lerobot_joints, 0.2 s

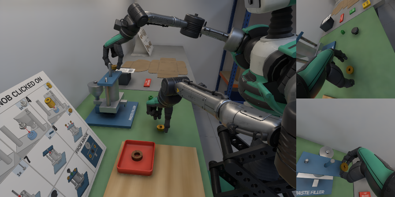R joints 117 10 -90 69 -113 85 -110, 650 10 203, 1 -1 -100, 98 -21 1, 23, tips 15 27 124, 24 66 126, 6 66 125, -10 42 58, -21 41 52. L joints 114 71 -111 131 85 -43 1, 424 129 36, 2 0 -100, -52 85 -1, 68, tips 15 -5 125, 24 -88 126, 6 -88 126, -10 -40 66, -21 -40 59. Torso joints 179. Base. Camera 358 685 422, 19 -87 -46, -98 -22 2
{"right_j1.pos": 116.9, "right_j2.pos": 10.4, "right_j3.pos": -89.9, "right_j4.pos": 68.5, "right_j5.pos": -112.6, "right_j6.pos": 85.3, "right_j7.pos": -110.0, "right_grip.pos": 24, "right_thumb_x.pos": 15.2, "right_thumb_y.pos": 27.3, "right_thumb_z.pos": 124.2, "right_index_x.pos": 23.9, "right_index_y.pos": 65.7, "right_index_z.pos": 125.6, "right_middle_x.pos": 6.1, "right_middle_y.pos": 65.7, "right_middle_z.pos": 125.3, "right_ring_x.pos": -10.4, "right_ring_y.pos": 42.5, "right_ring_z.pos": 57.6, "right_little_x.pos": -21.5, "right_little_y.pos": 41.3, "right_little_z.pos": 52.2, "left_j1.pos": 114.2, "left_j2.pos": 71.4, "left_j3.pos": -110.7, "left_j4.pos": 131.1, "left_j5.pos": 85.4, "left_j6.pos": -43.1, "left_j7.pos": 1.4, "left_grip.pos": 71, "left_thumb_x.pos": 15.1, "left_thumb_y.pos": -5.0, "left_thumb_z.pos": 124.6, "left_index_x.pos": 23.9, "left_index_y.pos": -88.5, "left_index_z.pos": 125.6, "left_middle_x.pos": 6.3, "left_middle_y.pos": -88.5, "left_middle_z.pos": 125.6, "left_ring_x.pos": -9.8, "left_ring_y.pos": -40.3, "left_ring_z.pos": 66.1, "left_little_x.pos": -21.4, "left_little_y.pos": -39.5, "left_little_z.pos": 59.3, "t1.pos": 179.1, "forward.pos": 0.0, "left.pos": 0.0, "turn_left.pos": 0.0}

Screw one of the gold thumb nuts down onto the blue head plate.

{"right_j1.pos": 116.3, "right_j2.pos": 10.6, "right_j3.pos": -90.3, "right_j4.pos": 69.1, "right_j5.pos": -113.0, "right_j6.pos": 84.8, "right_j7.pos": -109.4, "right_grip.pos": 8, "right_thumb_x.pos": 16.2, "right_thumb_y.pos": 41.3, "right_thumb_z.pos": 120.3, "right_index_x.pos": 22.9, "right_index_y.pos": 58.6, "right_index_z.pos": 123.4, "right_middle_x.pos": 6.0, "right_middle_y.pos": 59.6, "right_middle_z.pos": 123.1, "right_ring_x.pos": -10.4, "right_ring_y.pos": 42.5, "right_ring_z.pos": 56.6, "right_little_x.pos": -20.7, "right_little_y.pos": 41.3, "right_little_z.pos": 51.8, "left_j1.pos": 114.2, "left_j2.pos": 71.4, "left_j3.pos": -110.7, "left_j4.pos": 131.2, "left_j5.pos": 85.4, "left_j6.pos": -43.1, "left_j7.pos": 1.4, "left_grip.pos": 72, "left_thumb_x.pos": 15.2, "left_thumb_y.pos": -4.4, "left_thumb_z.pos": 124.6, "left_index_x.pos": 23.8, "left_index_y.pos": -88.6, "left_index_z.pos": 125.6, "left_middle_x.pos": 6.2, "left_middle_y.pos": -88.7, "left_middle_z.pos": 125.6, "left_ring_x.pos": -9.9, "left_ring_y.pos": -40.1, "left_ring_z.pos": 65.8, "left_little_x.pos": -21.3, "left_little_y.pos": -39.6, "left_little_z.pos": 59.3, "t1.pos": 179.1, "forward.pos": 0.0, "left.pos": 0.0, "turn_left.pos": 0.0}
